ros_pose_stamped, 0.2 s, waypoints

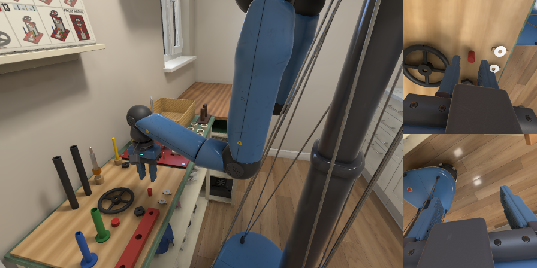R 323 -467 142, 0 0 -100, 0 -100 0, 94. L 405 242 91, 1 -1 -100, -95 -31 -1, 31. Base. Camera -52 629 557, 47 -75 -47, -85 -53 1
right_pose: {position: {x: 0.3227, y: -0.4666, z: 0.1419}, orientation: {x: -1.000, y: 0.000, z: -0.001, w: 0.000}}
right_gripper: {position: 0.0940}
left_pose: {position: {x: 0.4049, y: 0.2417, z: 0.0905}, orientation: {x: -0.811, y: 0.586, z: -0.006, w: 0.001}}
left_gripper: {position: 0.0314}
base: {forward: 0.0000, left: 0.0000, turn_left: 0.000}

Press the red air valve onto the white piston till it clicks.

right_pose: {position: {x: 0.3228, y: -0.4667, z: 0.1418}, orientation: {x: -1.000, y: 0.000, z: -0.001, w: 0.000}}
left_pose: {position: {x: 0.3966, y: 0.2540, z: 0.0812}, orientation: {x: -0.813, y: 0.582, z: -0.002, w: 0.003}}
